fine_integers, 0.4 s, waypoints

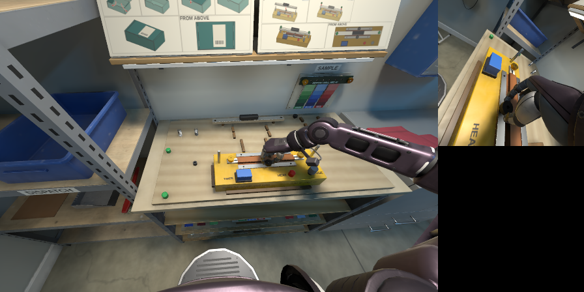R 424 -208 104, 1 0 -100, 42 91 0, 9, tips 5 23 105, 20 51 106, 6 38 59, -8 35 52, -18 34 46. Base. Camera 129 -8 543, 66 -4 -75, -7 -100 0
42424,-20803,10371,6776,30624,53,885,505,2301,10456,1988,5135,10571,570,3758,5888,-798,3498,5176,-1798,3412,4617,0,0,0

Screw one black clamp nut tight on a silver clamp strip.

42428,-20837,10397,6790,30616,46,0,1580,2804,10283,1363,4733,10370,570,3753,5803,-800,3497,5141,-1784,3417,4596,1,-6,-1
